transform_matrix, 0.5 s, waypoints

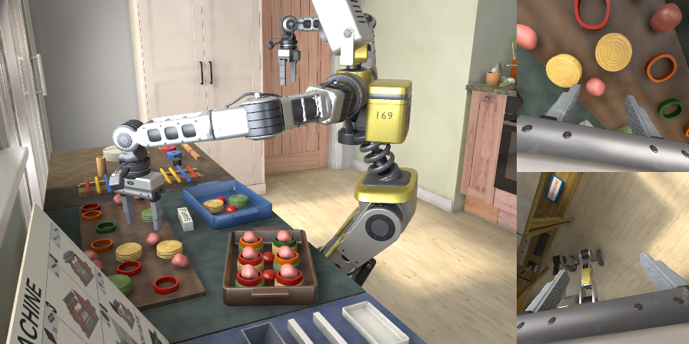R 349 -308 311, 0 0 -100, 0 -100 0, 110. L 404 575 80, -1 -7 -100, 100 -7 0, 70. Base. Camera -219 1364 502, 37 -88 -30, -92 -38 -2
right matrix: 1.000 0.000 0.001 0.349 0.000 -1.000 0.000 -0.308 0.001 0.000 -1.000 0.311; gripper: 0.110
left matrix: 0.071 0.997 -0.006 0.404 0.995 -0.071 -0.066 0.575 -0.067 -0.001 -0.998 0.080; gripper: 0.070
base: 0.000 0.000 0.000

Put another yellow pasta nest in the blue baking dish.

right matrix: 1.000 0.000 0.000 0.349 0.000 -1.000 0.000 -0.308 0.000 0.000 -1.000 0.311
left matrix: -0.047 0.999 0.008 0.411 0.995 0.047 -0.085 0.631 -0.085 0.004 -0.996 0.070
